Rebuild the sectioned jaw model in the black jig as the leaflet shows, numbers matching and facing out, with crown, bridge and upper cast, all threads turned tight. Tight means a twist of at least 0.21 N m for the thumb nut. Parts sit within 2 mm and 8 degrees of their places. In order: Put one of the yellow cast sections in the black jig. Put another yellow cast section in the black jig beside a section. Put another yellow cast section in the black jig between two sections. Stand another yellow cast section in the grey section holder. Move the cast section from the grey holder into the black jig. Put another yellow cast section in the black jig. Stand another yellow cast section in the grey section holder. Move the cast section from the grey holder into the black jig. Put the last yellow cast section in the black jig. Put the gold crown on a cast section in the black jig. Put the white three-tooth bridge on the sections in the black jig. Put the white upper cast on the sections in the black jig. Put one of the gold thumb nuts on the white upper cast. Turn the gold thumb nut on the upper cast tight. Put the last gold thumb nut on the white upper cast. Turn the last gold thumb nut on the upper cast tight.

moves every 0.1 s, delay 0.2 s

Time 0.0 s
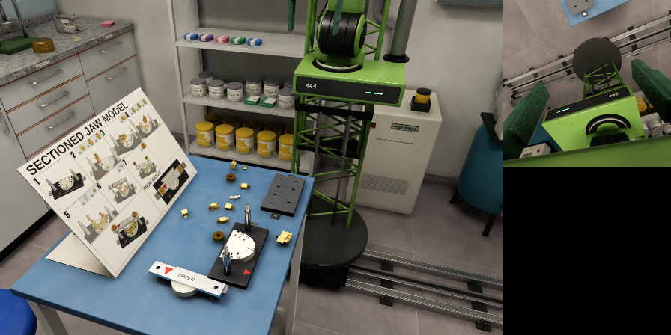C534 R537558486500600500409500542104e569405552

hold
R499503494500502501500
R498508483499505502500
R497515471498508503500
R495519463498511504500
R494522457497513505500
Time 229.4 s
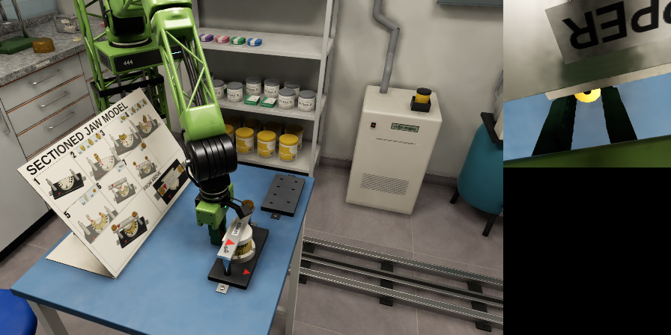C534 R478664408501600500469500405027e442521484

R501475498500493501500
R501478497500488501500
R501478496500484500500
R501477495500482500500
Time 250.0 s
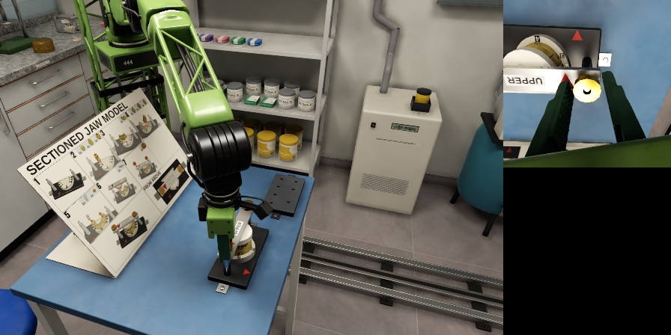C534 R486642379500600500506500400036e441539478

R500500500500460500500
R500500500499460500500
R500500500499459500500
R500500500500459500500
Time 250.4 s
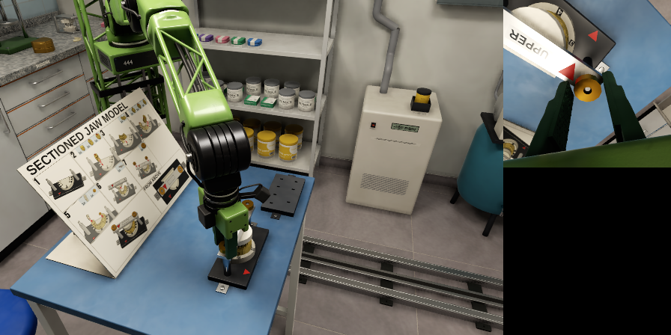C534 R485642379500600500561500421036e441539478

R500501500500460500500
R500500500500465500496
R500499500500480500500
hold
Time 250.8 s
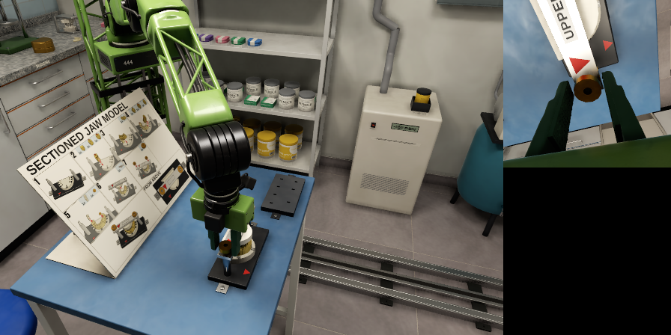C534 R485642379501600500595499470036e441538478

R500501500500499500500
R500500500500500500468
hold
hold
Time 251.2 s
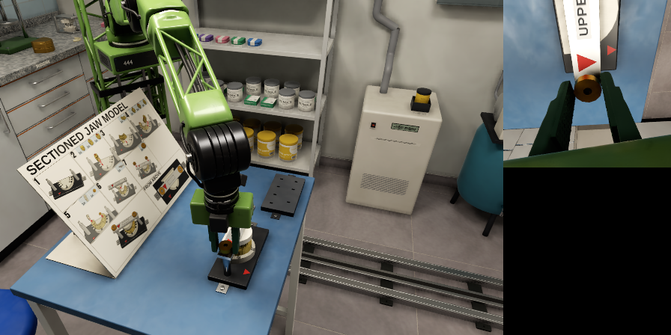C534 R485642379501600500599499488032e441539478

hold
hold
hold
R500500500500517500500
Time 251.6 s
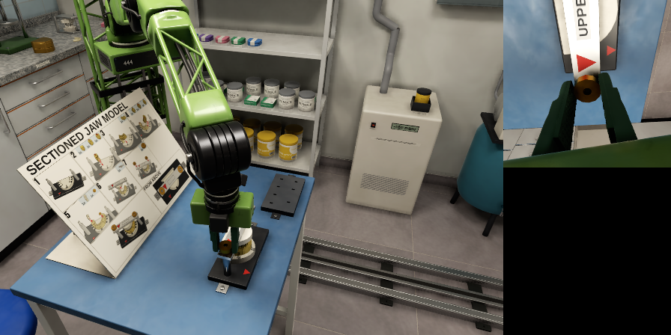C534 R486642379501600500599499488027e441539478

R500500500500534500500
R500500500500540500500
R500500500500540500500
R500500500500540500500
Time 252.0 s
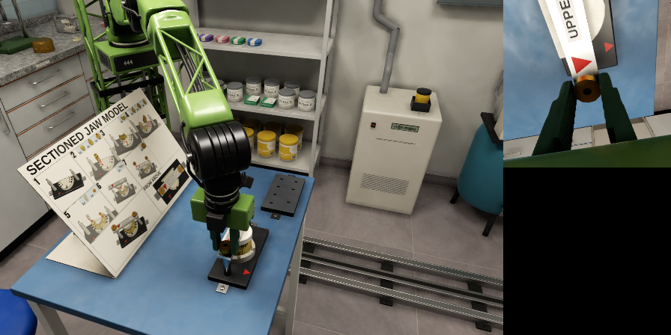C534 R486642379501600500593499464027e441538478

R499500500500540500500
R499500500500541500500
R499500500500541500500
R500500500500540500500
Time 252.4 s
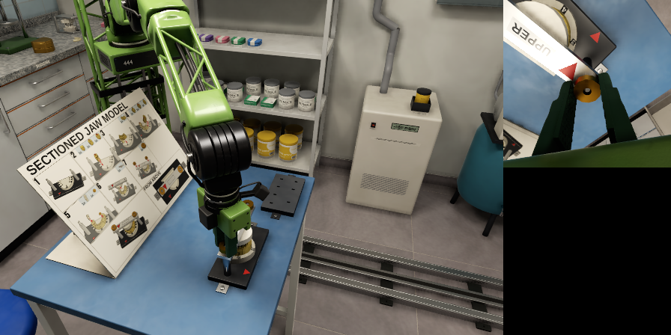C534 R486642379500600500557499418027e441538478

R500500500500540500500
R499500500500541500500
R499500500500541500500
R499500500500540499500
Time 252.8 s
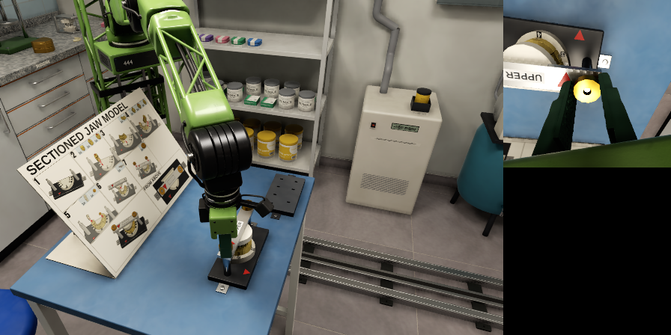C534 R486642379500600499500499400027e441539478

R500500501500540499500
R499500501501540500500
R499500501501540500500
R499500501500541500500
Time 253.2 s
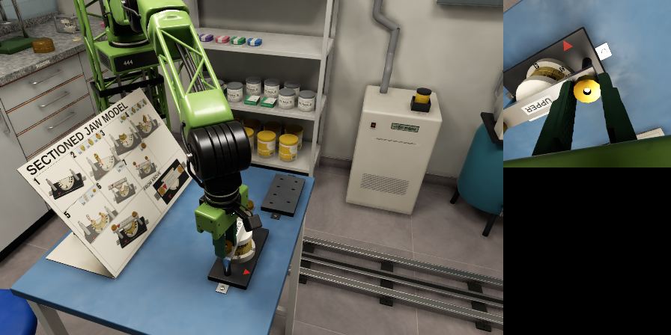C534 R486642379501600499443500418027e441538478

R500500501501541500500
R500500501501540500500
R500500501500540500500
R500500501500541499500
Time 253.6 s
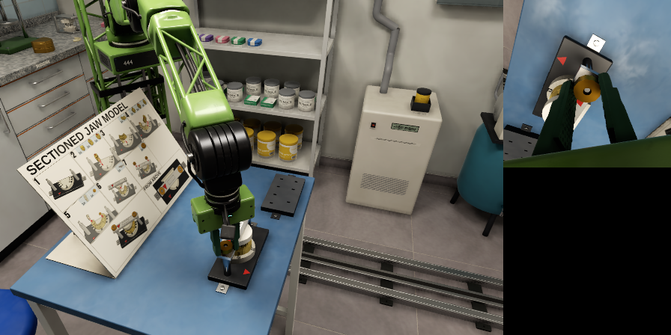C534 R486642379500600500406500465027e441539478

R500500501500541499500
R500500501500540499500
R500500501501540499500
R500500501501540499500
